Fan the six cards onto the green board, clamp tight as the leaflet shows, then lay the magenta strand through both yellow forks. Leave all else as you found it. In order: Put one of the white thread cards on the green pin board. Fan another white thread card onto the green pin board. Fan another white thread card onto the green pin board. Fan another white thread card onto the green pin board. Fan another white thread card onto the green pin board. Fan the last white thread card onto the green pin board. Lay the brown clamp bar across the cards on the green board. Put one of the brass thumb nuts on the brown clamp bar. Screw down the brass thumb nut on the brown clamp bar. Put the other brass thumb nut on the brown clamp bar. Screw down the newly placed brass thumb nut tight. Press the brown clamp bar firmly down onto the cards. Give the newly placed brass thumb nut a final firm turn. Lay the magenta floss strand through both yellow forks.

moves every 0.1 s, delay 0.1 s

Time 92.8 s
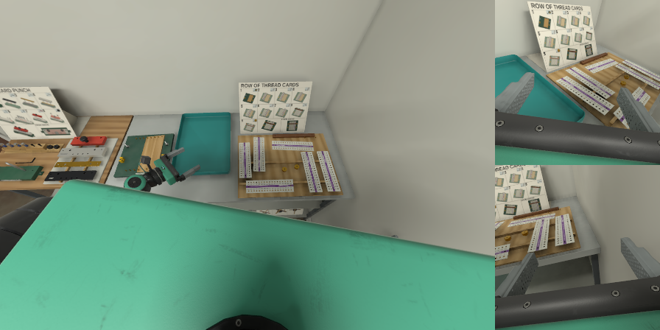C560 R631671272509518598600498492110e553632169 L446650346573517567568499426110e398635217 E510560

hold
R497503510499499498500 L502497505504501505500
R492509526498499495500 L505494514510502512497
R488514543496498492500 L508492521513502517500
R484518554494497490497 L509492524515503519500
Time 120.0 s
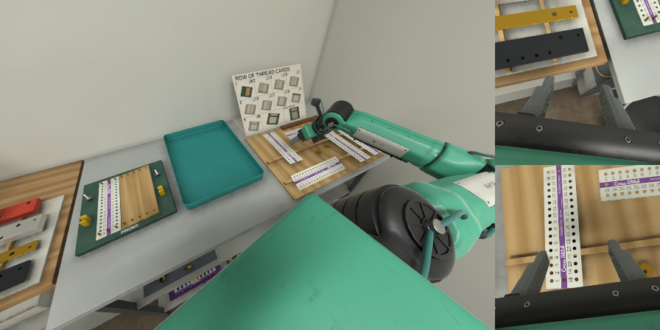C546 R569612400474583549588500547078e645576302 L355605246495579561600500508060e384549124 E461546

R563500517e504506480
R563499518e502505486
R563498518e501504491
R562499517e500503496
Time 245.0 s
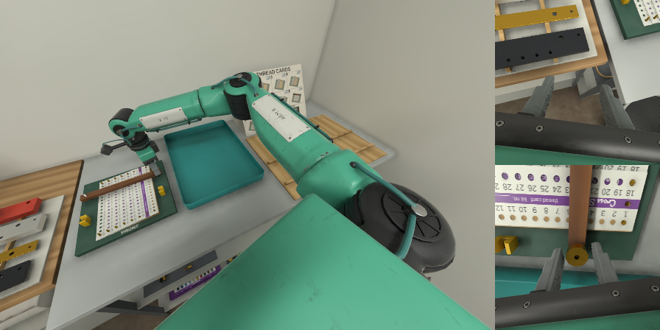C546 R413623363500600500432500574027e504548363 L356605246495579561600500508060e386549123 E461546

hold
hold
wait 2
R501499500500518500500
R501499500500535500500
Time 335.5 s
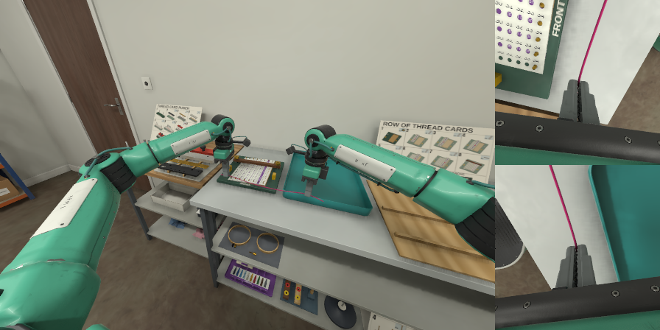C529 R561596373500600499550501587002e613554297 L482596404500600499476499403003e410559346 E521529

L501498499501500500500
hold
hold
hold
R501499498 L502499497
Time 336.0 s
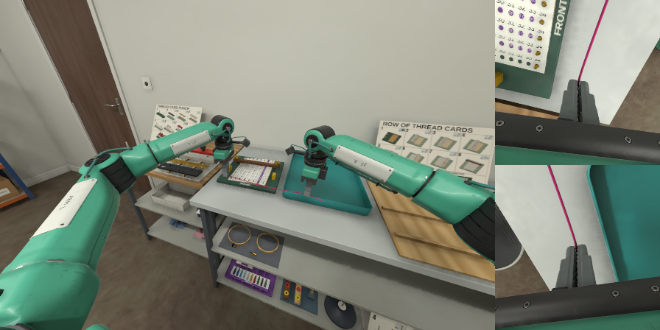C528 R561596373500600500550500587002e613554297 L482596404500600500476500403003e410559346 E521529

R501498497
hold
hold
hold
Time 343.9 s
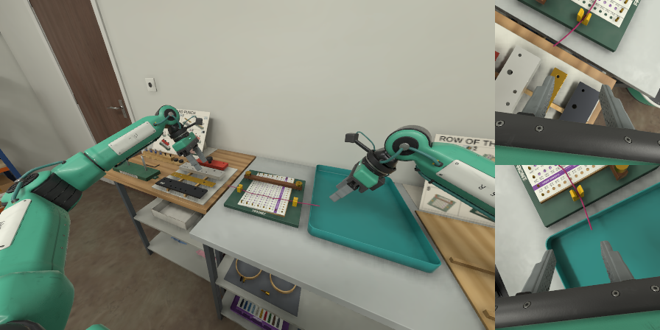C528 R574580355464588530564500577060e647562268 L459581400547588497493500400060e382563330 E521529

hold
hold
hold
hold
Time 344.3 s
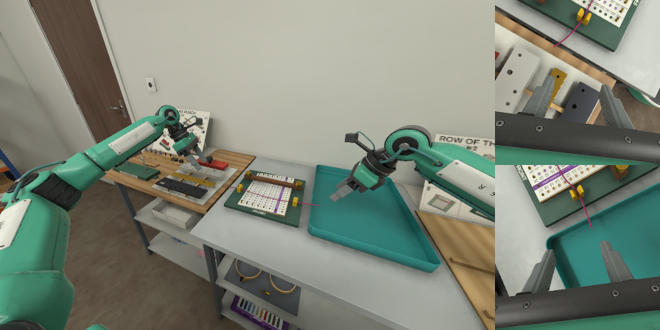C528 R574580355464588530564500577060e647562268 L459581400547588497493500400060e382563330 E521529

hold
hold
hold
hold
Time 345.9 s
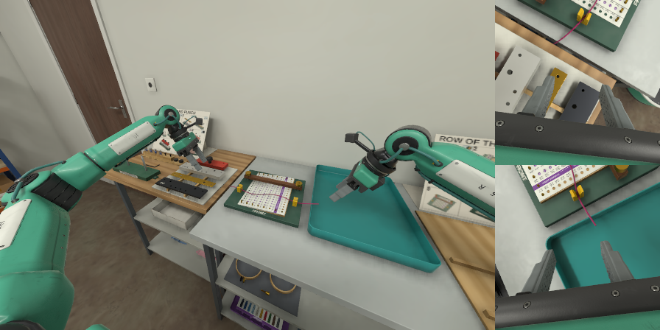C528 R574580355464588530564500577060e647562268 L459581400547588497493500400060e382563330 E521529

hold
hold
hold
hold
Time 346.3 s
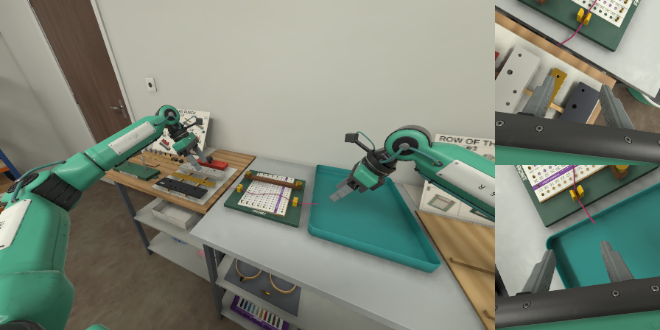C528 R574580355464588530564500577060e647562268 L459581400547588497493500400060e382563330 E521529

hold
hold
hold
hold
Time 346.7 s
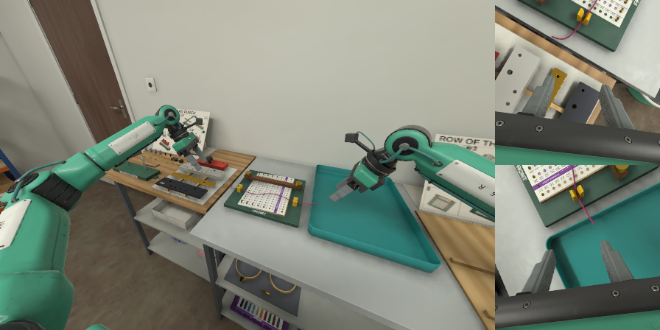C528 R574580355464588530564500577060e647562268 L459581400547588497493500400060e382563330 E521529

hold
hold
hold
hold
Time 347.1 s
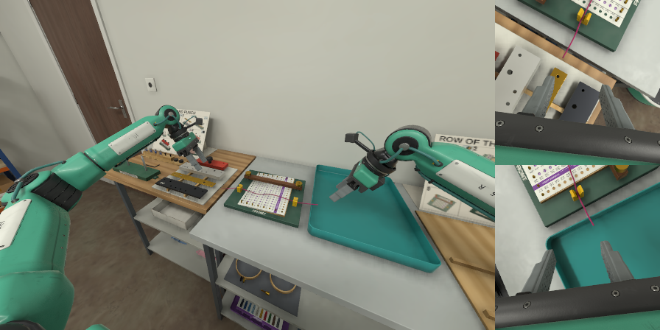C528 R574580355464588530564500577060e647562268 L459581400547588497493500400060e382563330 E521529

hold
hold
hold
hold
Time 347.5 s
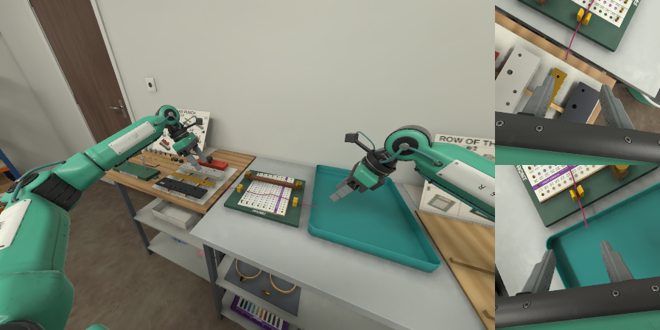C528 R574580355464588530564500577060e647562268 L459581400547588497493500400060e382563330 E521529

hold
hold
hold
hold
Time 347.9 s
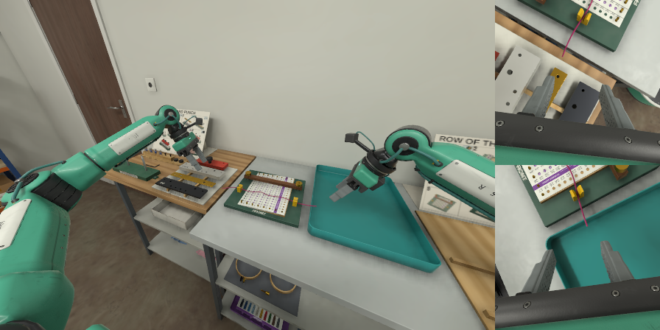C528 R574580355464588530564500577060e647562268 L459581400547588497493500400060e382563330 E521529

hold
hold
hold
hold
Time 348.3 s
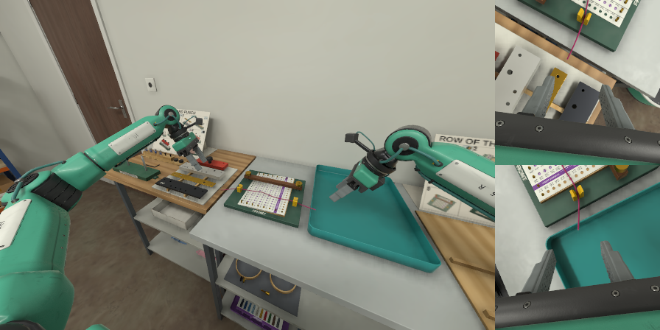C528 R574580355464588530564500577060e647562268 L459581400547588497493500400060e382563330 E521529

hold
hold
hold
hold
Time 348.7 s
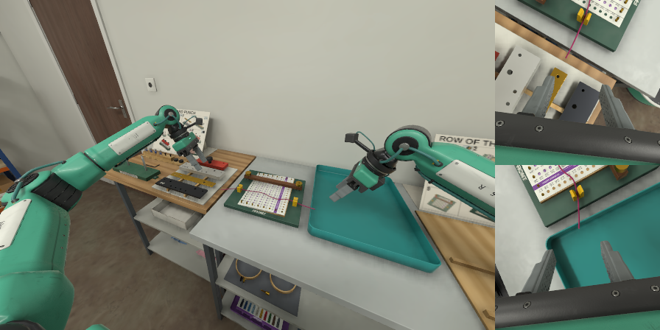C528 R574580355464588530564500577060e647562268 L459581400547588497493500400060e382563330 E521529

hold
hold
hold
hold
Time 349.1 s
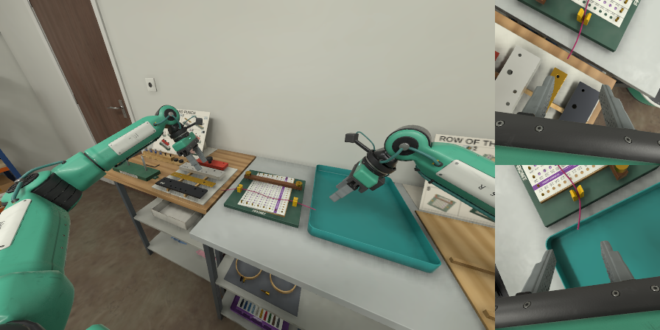C528 R574580355464588530564500577060e647562268 L459581400547588497493500400060e382563330 E521529

hold
hold
hold
hold
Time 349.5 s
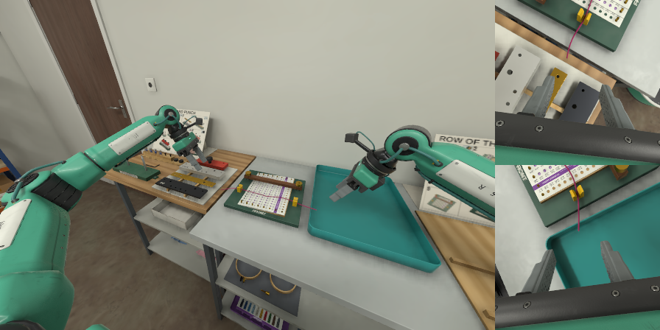C528 R574580355464588530564500577060e647562268 L459581400547588497493500400060e382563330 E521529

hold
hold
hold
hold
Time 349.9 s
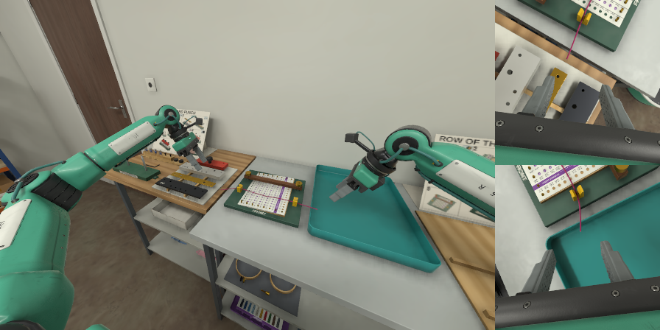C528 R574580355464588530564500577060e647562268 L459581400547588497493500400060e382563330 E521529

hold
hold
hold
hold
hold
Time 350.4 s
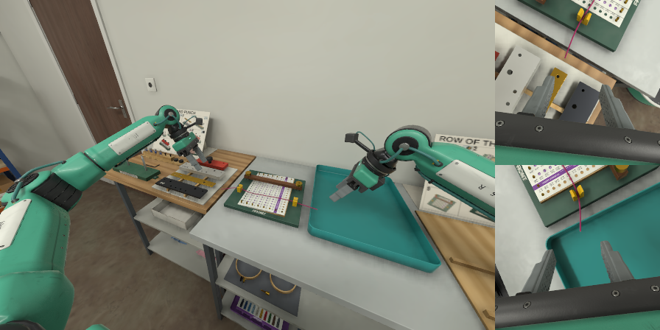C528 R574580355464588530564500577060e647562268 L459581400547588497493500400060e382563330 E521529

hold
hold
hold
hold
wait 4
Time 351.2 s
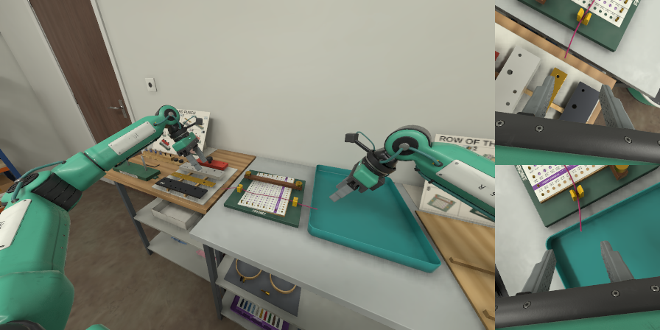C528 R574580355464588530564500577060e647562268 L459581400547588497493500400060e382563330 E521529

hold
hold
hold
hold
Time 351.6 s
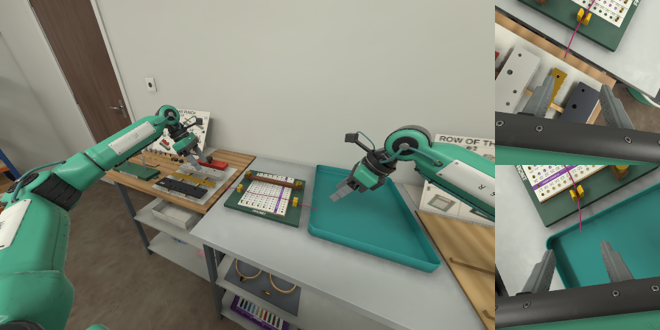C528 R574580355464588530564500577060e647562268 L459581400547588497493500400060e382563330 E521529

hold
hold
hold
hold
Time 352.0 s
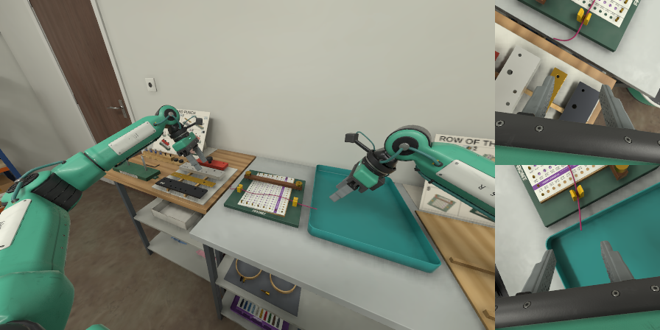C528 R574580355464588530564500577060e647562268 L459581400547588497493500400060e382563330 E521529

hold
hold
hold
hold
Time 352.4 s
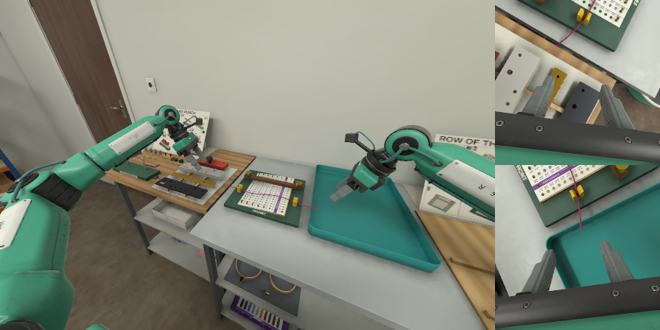C528 R574580355464588530564500577060e647562268 L459581400547588497493500400060e382563330 E521529

hold
hold
hold
hold
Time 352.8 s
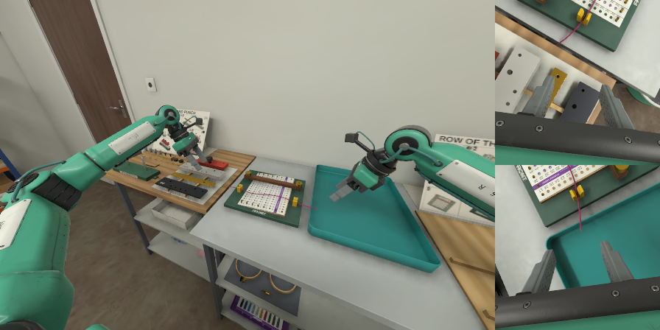C528 R574580355464588530564500577060e647562268 L459581400547588497493500400060e382563330 E521529

hold
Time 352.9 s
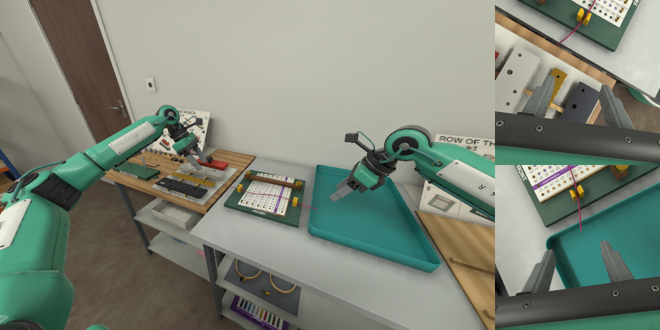C528 R574580355464588530564500577060e647562268 L459581400547588497493500400060e382563330 E521529

hold
hold
hold
hold
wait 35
done
